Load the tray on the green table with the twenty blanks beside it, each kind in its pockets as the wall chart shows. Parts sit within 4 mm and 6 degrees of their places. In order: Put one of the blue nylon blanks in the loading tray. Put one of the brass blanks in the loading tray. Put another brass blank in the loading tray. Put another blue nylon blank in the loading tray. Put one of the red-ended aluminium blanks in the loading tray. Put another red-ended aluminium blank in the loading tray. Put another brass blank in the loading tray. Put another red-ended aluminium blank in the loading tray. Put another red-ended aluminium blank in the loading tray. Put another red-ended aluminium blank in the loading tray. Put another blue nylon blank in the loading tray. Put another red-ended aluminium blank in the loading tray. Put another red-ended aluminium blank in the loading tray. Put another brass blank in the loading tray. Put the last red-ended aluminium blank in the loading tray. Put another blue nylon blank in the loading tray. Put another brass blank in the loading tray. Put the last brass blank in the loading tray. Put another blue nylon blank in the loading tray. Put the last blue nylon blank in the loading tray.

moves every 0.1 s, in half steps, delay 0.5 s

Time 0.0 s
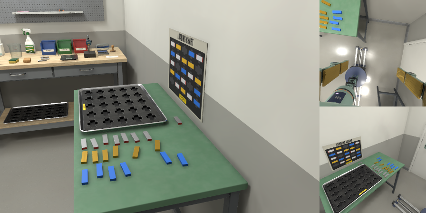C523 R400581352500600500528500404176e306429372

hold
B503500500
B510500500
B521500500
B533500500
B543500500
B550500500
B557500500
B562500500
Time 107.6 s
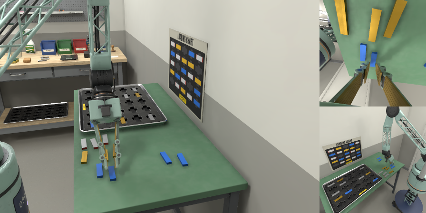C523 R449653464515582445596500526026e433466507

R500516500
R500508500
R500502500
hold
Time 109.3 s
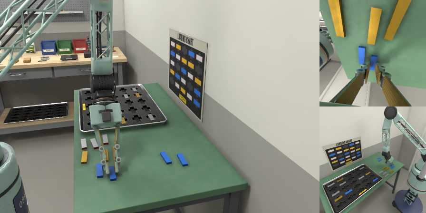C523 R449658464515582445596500526020e436471510

R491482607
R490496614
R488502615
R487504618
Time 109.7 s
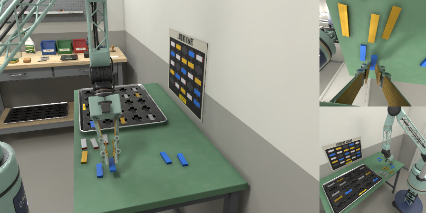C523 R449649468516582446596499527020e430463506

R489502617
R488502615
R488504615
R488504615
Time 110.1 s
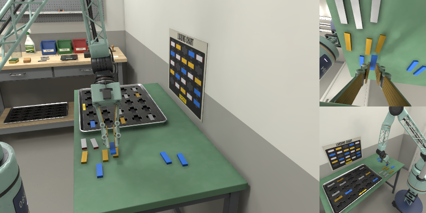C523 R446645493515581444596500526020e416462515

R489504617
R490504614503498501500
R489504617
R488502615
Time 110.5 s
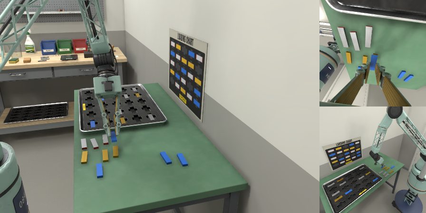C523 R443645514515581444596500526020e411465522

R489504617
R488504615
R489504617
R489504617
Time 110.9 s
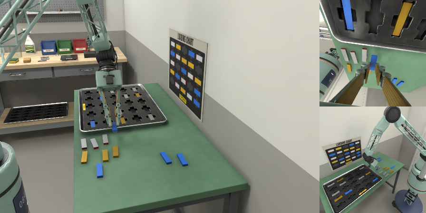C523 R441645538515581444596500527020e405472531

R488504615
R490504614
R488504615
R488504615
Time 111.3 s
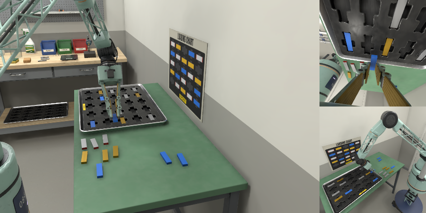C523 R438644562515581444596501527020e401481541

R490506614
R488506615
R488506615
R490508614
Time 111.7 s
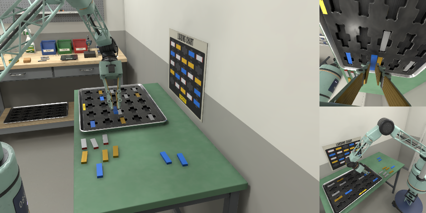C523 R435644589515582444596501527020e396496553

R491516603
R492530582
R494538552501498497500
R497534526
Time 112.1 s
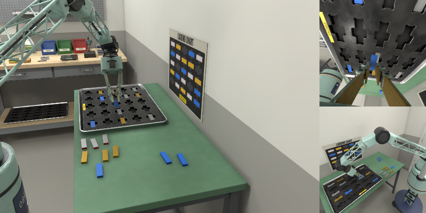C523 R432644610514582444596501526020e394509560

R500524509
hold
R500504500
hold
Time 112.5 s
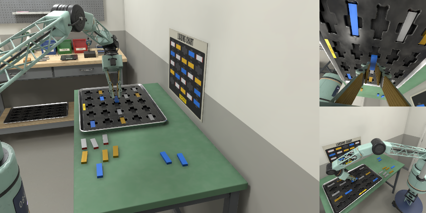C523 R430647630515582444596501527020e392532570

hold
R500508500
R500518500
R500528500
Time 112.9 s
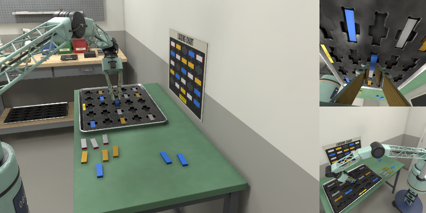C523 R430651632516582444596500527020e391539572

R500532500
R500522500
hold
hold
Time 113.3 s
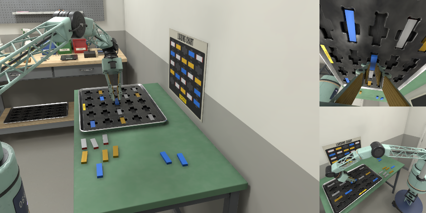C523 R430653632516582445596500527020e391540572

hold
R500500500500500500510
R500500500500500500505
hold
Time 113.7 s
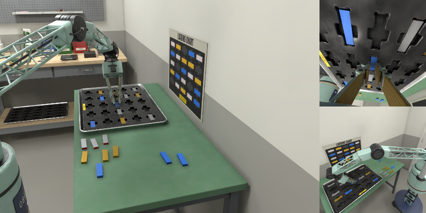C523 R430657632516582444596500527020e391543573

hold
hold
hold
R500492500
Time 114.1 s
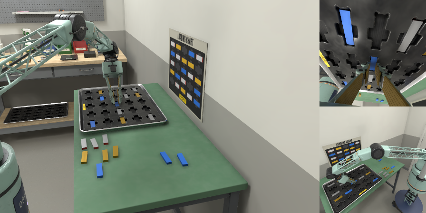C523 R430657632516582445596500527020e391542573

R500476500
R501456493
R500440478
R499444453
R499458427
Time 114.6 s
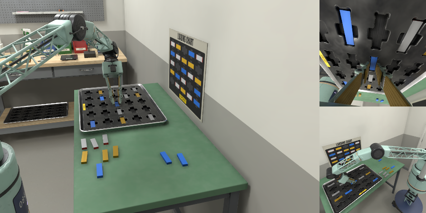C523 R430657632516582445596500527026e391542573

R500478404
R501488393
R501494388
R501498386
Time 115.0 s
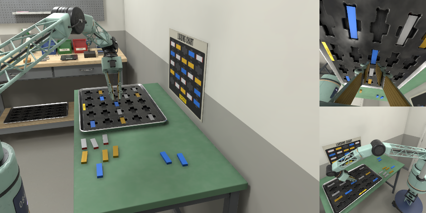C523 R430646627516582445596499528026e391529569

R500498386
R500498386
R500498386
R501498386496504502500
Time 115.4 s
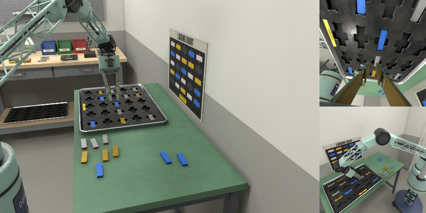C523 R430644606517582446596499528026e392505559

R501498388
R501500388
R500498386
R500498386
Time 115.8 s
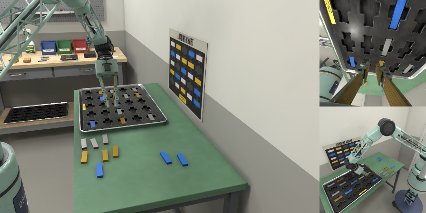C523 R430644585517582446596499528026e393493552

R501502388
R501512388498502501500
R501522399
R500534422
